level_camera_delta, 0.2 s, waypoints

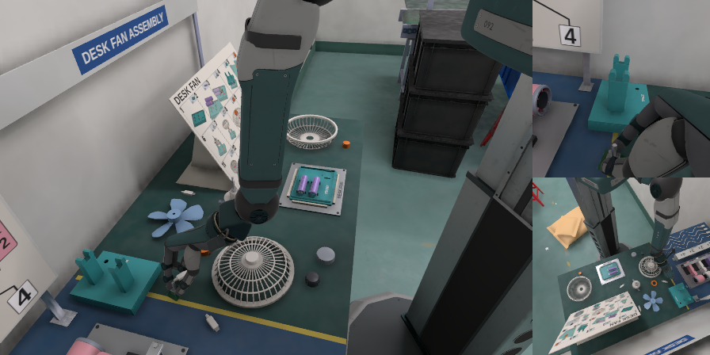R -193 555 367, -29 83 -48, -86 0 52, 2, tips 15 34 124, 16 57 126, 7 44 66. Base. Camera 608, -2 63 78, 100 4 0

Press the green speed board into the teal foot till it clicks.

R499499499500500500498t501513496i502488495m500500497 B500500500
